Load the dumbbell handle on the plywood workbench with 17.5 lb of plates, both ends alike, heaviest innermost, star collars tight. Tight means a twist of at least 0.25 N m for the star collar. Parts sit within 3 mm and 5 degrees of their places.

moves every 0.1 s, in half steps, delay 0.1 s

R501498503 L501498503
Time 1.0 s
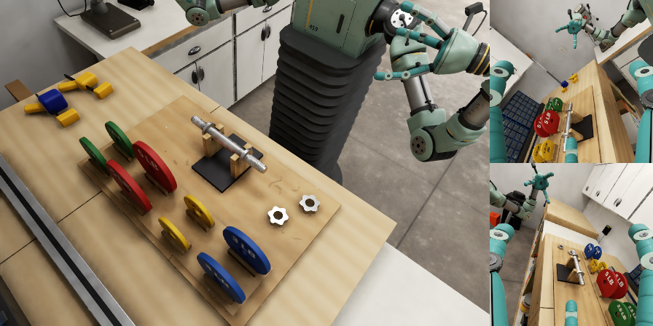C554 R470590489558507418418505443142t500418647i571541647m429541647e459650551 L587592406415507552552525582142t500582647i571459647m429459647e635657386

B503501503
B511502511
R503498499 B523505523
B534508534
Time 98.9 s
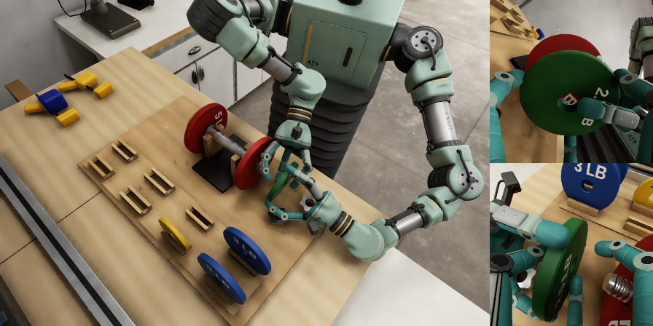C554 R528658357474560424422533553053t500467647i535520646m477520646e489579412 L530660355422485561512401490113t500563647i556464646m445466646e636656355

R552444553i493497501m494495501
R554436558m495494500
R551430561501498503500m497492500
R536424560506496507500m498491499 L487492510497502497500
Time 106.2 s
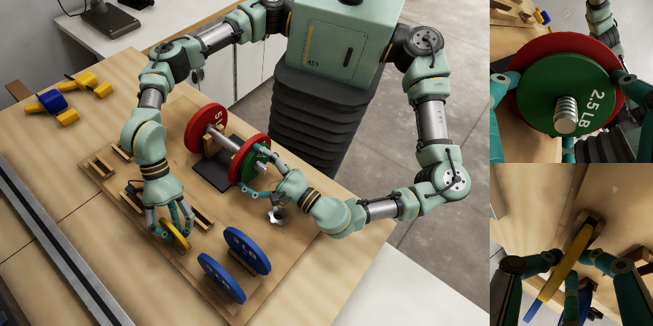C554 R463667325522581446575521563021t500480646i514508647m483510647e453623429 L512658369426500567500400500117t500560647i558459645m443461646e623650352

Rt500504500m504497500 Lt500508500i503500501m497500501
Rt500504500i496497500m504497500 L503502503t500514500i507501501m493500501
Rt500502500i495497500m504498500 L520504489t500515499i507501501m492501501
Rt500499500i495497500m505498500 L541506469t500503499i502505501m497504500e521488496
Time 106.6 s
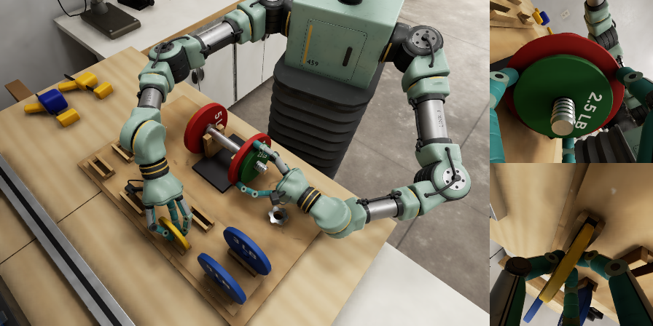C554 R463667326522581446575521563011t500484647i510506647m487507647e454623429 L512657369426500567501400500131t500570647i564458646m438460647e623650352

Ri495496499m505497500 L565506444t500497499i497506500m502505500
Ri496496499m505497500 L579504432t500494500i497504500m503503500
Ri497497499m505497500 L586502425i497503500m504503500
Rt500501500m502499499 L588502425t500501501m502501501
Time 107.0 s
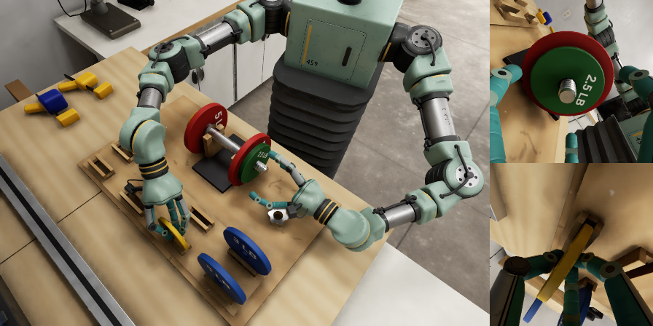C554 R463668326522581446575521563007t500482647i506504648m492504648e454624429 L525658358426500567500400500126t500569646i563464647m438464647e631648351

Rt500512494i485491489m514492490 L585500427t500491502i486508503m514508503
Rt500522488i473484478m525486479 L581500431500500500500t500499500i497501500m501501500
Rt500527483i467480468m531482471 L569498441t500492501i488507502m512507501
Rt500523485i469484471 L555498455t500483500i477513499m523513498
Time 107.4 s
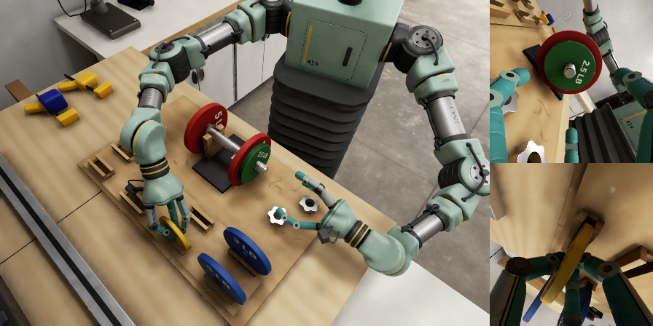C554 R464668326523581446575521563000t500488644i502498644m496506646e454624429 L538659346425500567500400500113t500566648i556468648m445468648e635646351

Rt500522486i472487474m526480474 L531498476500500500500t500503499i504498498m495497498
hold
Rt500499501i500503501m497491500 Li517490498
Rt500509496i488496492m508484491
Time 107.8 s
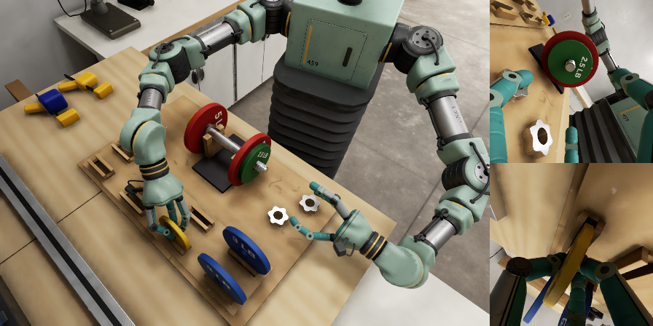C554 R463668325522581446575521563001t500487645i500497643m502510644e454624429 L543659341425500567500400500116t500567647i557467647m443467647e637645351

Rt500519489i478490481m519478480
Rt500524485i474488475m523476474
Rt500497501i504505504m495493502
R500496504t500507497i495499497m504487495 L499498504
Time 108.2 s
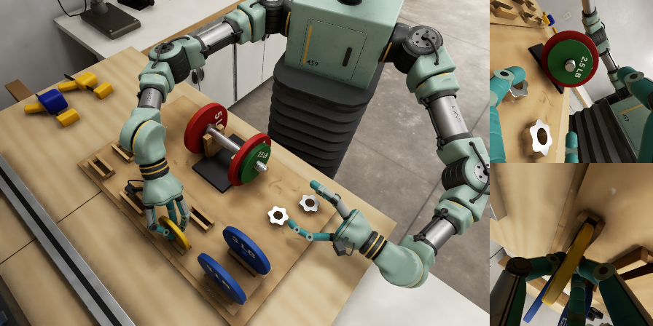C554 R463668326522581446575521563003t500487645i496496640m504509643e454624429 L543659341425500567500400500121t500568647i560466647m440466646e637645351

Rt500515492i488495491m512482487
Rt500512494i493498495m508485490
Rt500499500i507506505m495493501
Rt500503499i502503502m500490498
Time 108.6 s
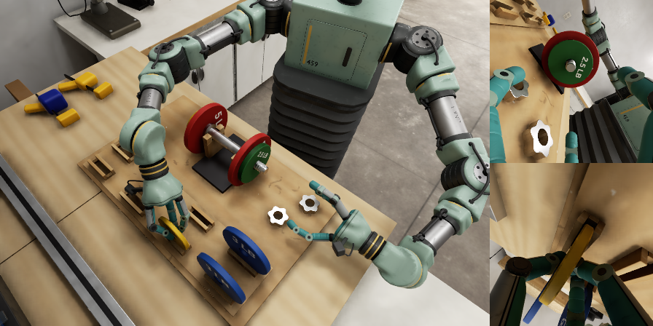C554 R463668326522581446575521563004t500485646i495495640m502509645e454624429 L543659341425500567500400500121t500568647i560466647m440466646e637645351

Rt500508496i496500498m507487493
Rt500512494i493498495m512484489
R500478504
R502452505499498502500m511485490
R512428509499494508500
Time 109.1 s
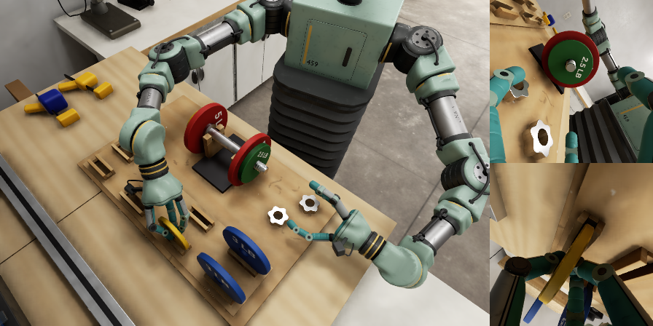C554 R463667326522581446575521563003t500485646i495495640m501508645e454623429 L543659341425500567500400500121t500568647i560466647m440466646e637645351

R526420515499484519500t500514493i490497493m514484487
R537428521498478527500t500517491i487495490m517482483
R542442523498472532500t500519489i485493487m520480480
R543456526497472533500t500521488i483492485m522479477
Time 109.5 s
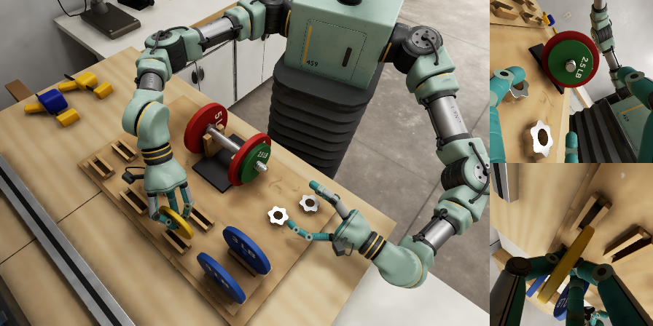C554 R467655327518583447566530569003t500486645i494495640m502508645e453616429 L543659341425500567500400500121t500568647i560466647m440466646e637645351

R546462525499472534500t500523486i481491482m524478474
R546464525499472534500t500524485i481490481m524477473
R548464526499472534500
R550468526497472533500t500520487i488493487m519479476
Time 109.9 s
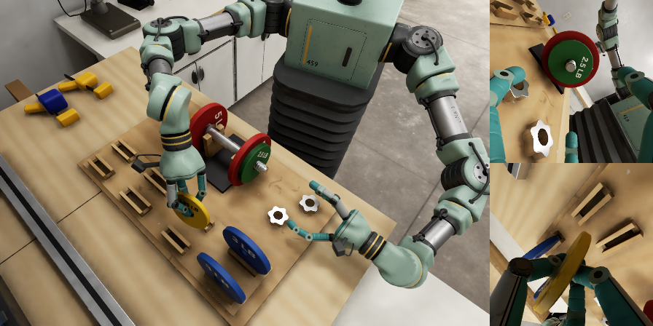C554 R475649331509585449545542579006t500490644i488493635m507505642e453608430 L543659341425500567500400500121t500568647i560466647m440466646e637645351

R552470527497472533500
R553474528497470533500
R555476529497470533500
R556480531499472534500
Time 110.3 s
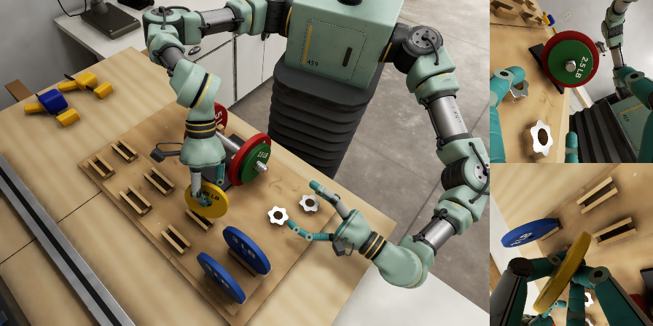C554 R483645335501586448521550584006t500490643i488493635m507505642e454602431 L543659341425500567500400500121t500568647i560466647m440466646e637645351

R558482532499472534500
R562486533497472533500
R566492535497472533500e525462486
R566496535497472533500
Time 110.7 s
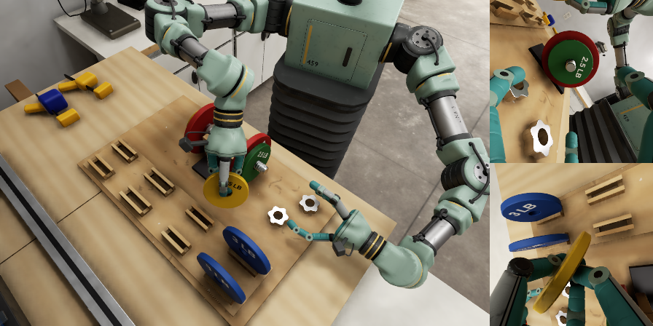C554 R495643341491584446493553584006t500490644i488493635m507505642e457593429 L543659341425500567500400500121t500568647i560466647m440466646e637645351

R564500534499472534500
R560504533499472534500
R558508532499472534500
R555512531497470533500
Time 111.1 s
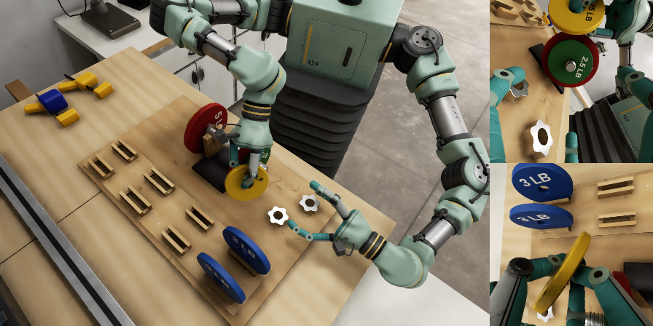C554 R504644346483581444470550581006t500490644i488493635m507505642e462588427 L543659341425500567500400500121t500568647i560466647m440466646e637645351

R553516530498470532500
R549520528498472532500
R547522528498472532500m519479477
R545524527497472533500
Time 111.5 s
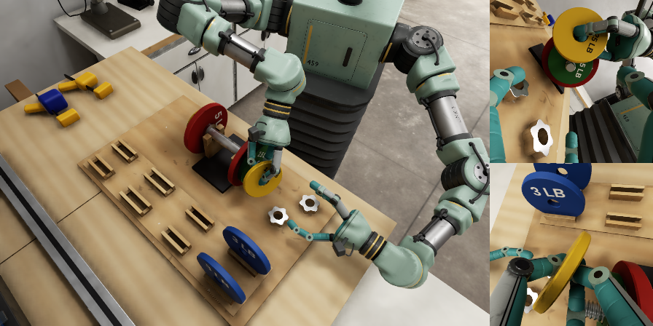C554 R513648350478576439447543573006t500490643i487493635m507506642e468584423 L543659341425500567500400500121t500568647i560466647m440466646e637645351

R543526526499472534500
R543528526499472534500
R543530526499472534500
R540528525498474532500
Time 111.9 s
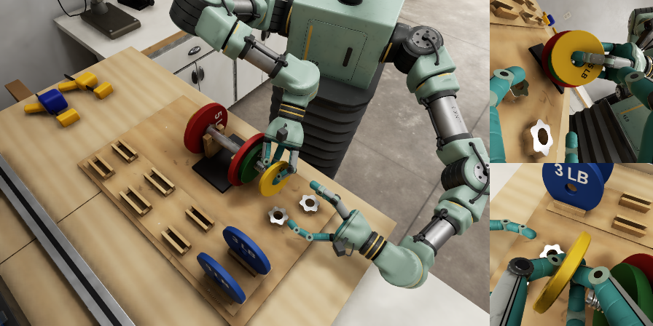C554 R521653354473570434427530562006t500490644i487493635m507505642e477581418 L543659341425500567500400500121t500568647i560466647m440466646e637645351

R536524523497476529500
R526516517498482521500i488493488
R514506512
hold
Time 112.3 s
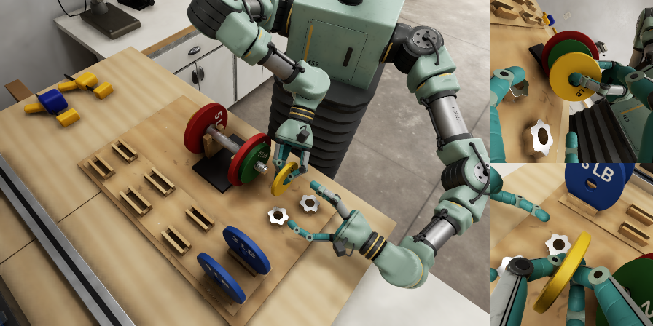C554 R527658356471565429415518550006t500490644i487493635m507505642e488579412 L543659341425500567500400500121t500568647i560466647m440466646e637645351

hold
hold
hold
R500494504502500501500 L488496523e496496499
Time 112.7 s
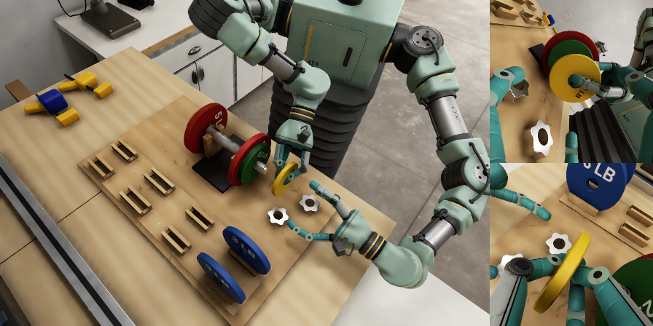C554 R527658357471565429415517550006t500490644i487492635m507505642e488579412 L543659341425500567500400500121t500568647i560466647m440466646e637645351

R500494504503500503500 L475496542498500499500
L459494559497500497500
R500494504 L452494565
L454494561
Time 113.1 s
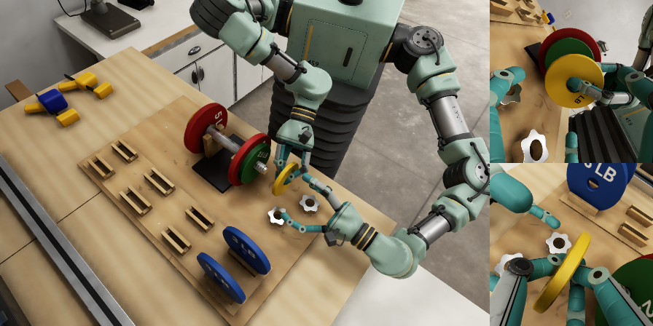C554 R527658357470565430415515550006t500490644i487492635m507505642e489578412 L538659347425501567499400501121t500569647i560466647m440466646e637645351

L458496550t500494500i496502500m504503500
L470496533t500493500m505503500
L481498520i496503500m505503500
Lt500498500i496503500m505503500
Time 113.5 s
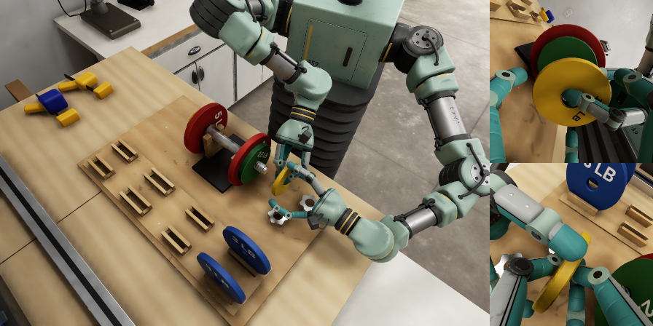C554 R527658357470565430415515550006t500490644i487492635m507505642e489578412 L531659355425502567498400501113t500563647i557467647m444468646e636646351

Li495503500m505503500
Lm505503500
Lt500498500i495502500m505503500
Lt500497500i495503500m505503500
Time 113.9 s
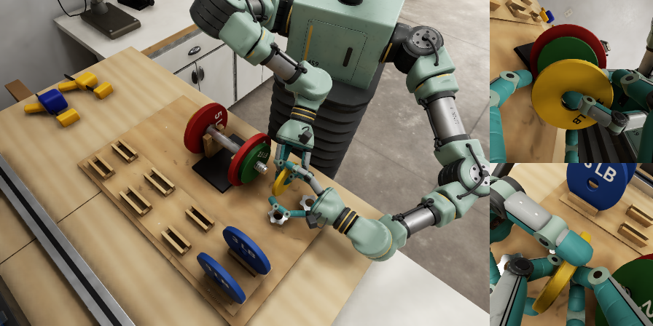C554 R527658357470565430415515550006t500490644i487492635m507505642e489578412 L531659356425502567498400501103t500562647i552470646m450471646e636647351

Lt500496500i495503500m505503500
Lt500496500i495503500m505503500
Lt500496500i499500500m501500500
Lt500496500i493504500m507504500
R500498504t500516491i490495491m516484483 Lt500484499i478512497m522512497
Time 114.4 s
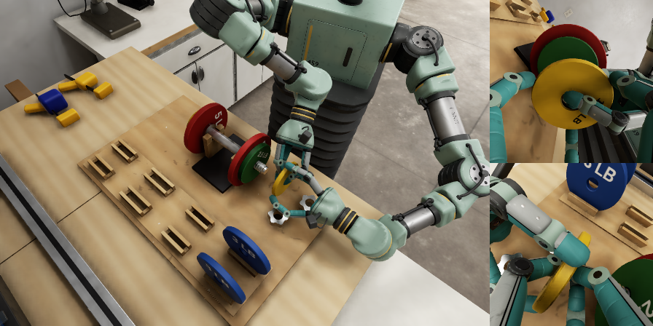C554 R527658357470565430415515550006t500490644i487492635m507505642e489578412 L531659356425502567498400501097t500558647i549472646m452473646e636647351

R499500504t500505497i497498497m506494495 Lt500473497i464521492m536520491
R499502504t500499500i501500500m499500500 Lt500469495i460523488m540523488
Rt500498500i502501500m498501500 Li461523489
Rt500497500i503502500m497501499
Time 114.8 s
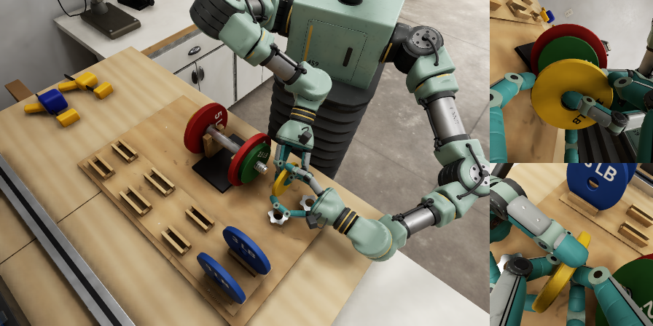C554 R527658356470565430415515550007t500488644i488493635m506507643e489579412 L531659355425502566498400501093t500556646i547472646m454473646e636647351

Rt500496500i504503501m497501499
R500498504t500484502i525515508m482507502
Rt500473502i535520510m473509503
Rt500475502i529517510m475508503
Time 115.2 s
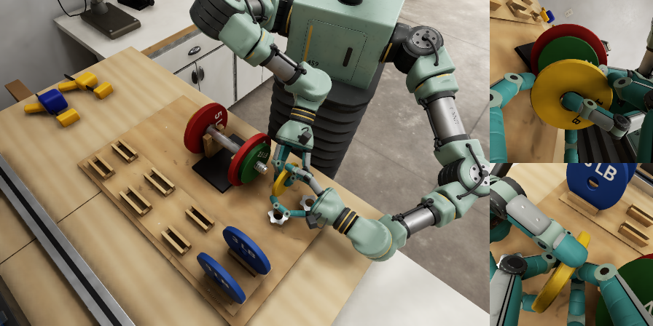C554 R527659356470565430415515550008t500479645i498499637m497512644e489579412 L531659355425502567498400501093t500555646i547472646m454473646e636647352

Rt500490501i526514507m482503502
R501494507t500503501i513507504
R514476523t500508501i507503502m495499501
R529452540i502501501
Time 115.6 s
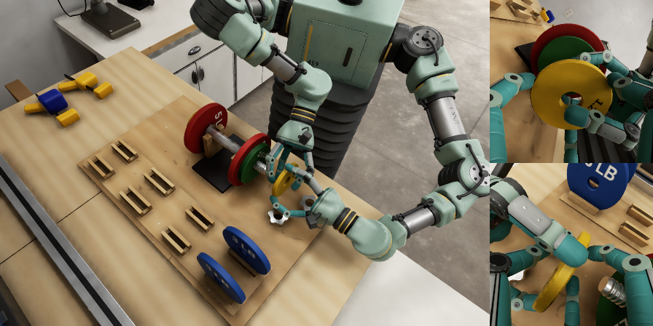C554 R527658357470565430415515550048t500465647i526515646m475516646e489579412 L531659356425502567498400501093t500555646i547472646m454473646e636647352

R543426558t500503500
R547412566 L498494506
R536402571 L484494513
R518398568498500499500 L467496519501500503500
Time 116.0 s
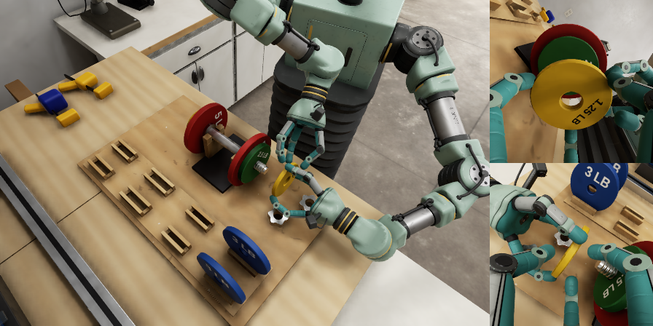C554 R534646366471565430415515550046t500469647i527516647m473516647e494570415 L531659356425502567498400501093t500555646i547472646m454473646e636647351

R502406559 L454498523
R496422548499500497500 L452498522
R496452531 L468496515502500501500
hold
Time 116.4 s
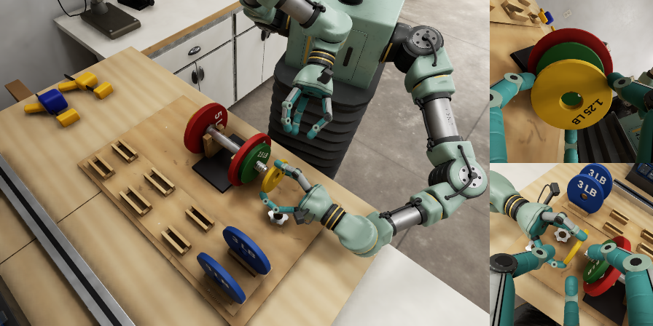C554 R535630376471565430415517550046t500469647i527516647m473516647e492557426 L523659359426501567499400500093t500555646i547472646m454473646e629649351

hold
hold
hold
Lt500472496i460522489m538523488
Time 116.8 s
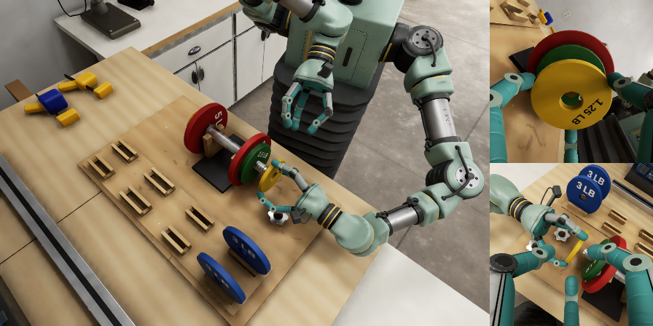C554 R536629376471565430415516550046t500469647i527516647m473516647e492557427 L523659359426500567500400500093t500555646i547472646m454473646e629649351

hold
R496498505 L496494505
R496498505 L496492505
hold
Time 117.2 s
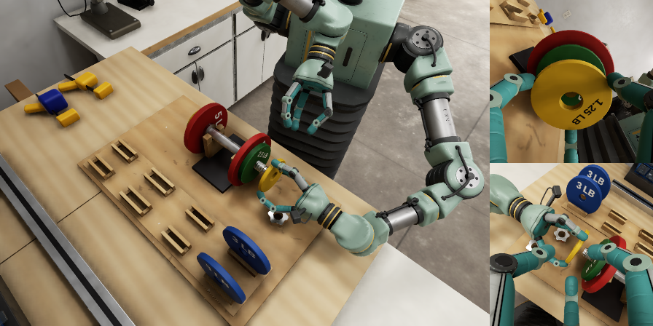C554 R535629376471565430415517550046t500469647i527516647m473516647e492557427 L523659359426500567500400500093t500555646i547471646m454473646e629649351

hold
hold
L496496509
L493498512499498502500
L490498515
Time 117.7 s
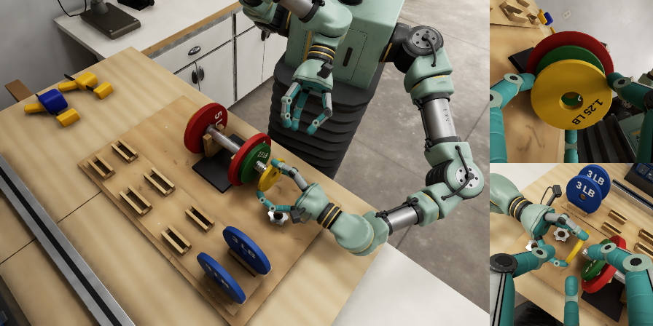C554 R535629376471565430415516550046t500469647i527516647m473516647e492557427 L522659360425500567500400500093t500555646i547471646m454473646e629649352

L490496513
L490494513
L490496513
L490496515
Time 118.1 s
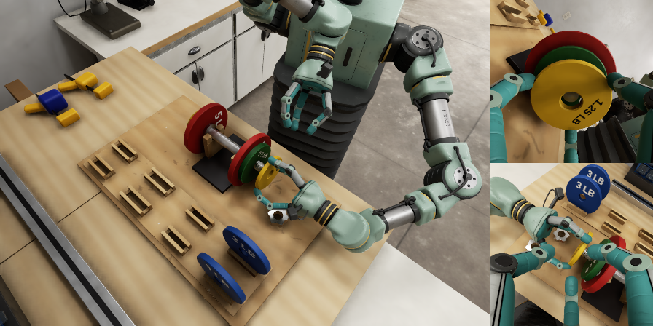C554 R535629376471565430415516550046t500469647i527516647m473516647e492557427 L521659361425500566500400500093t500555646i547471646m454473646e629650352

L490496513
L494494510
hold
hold
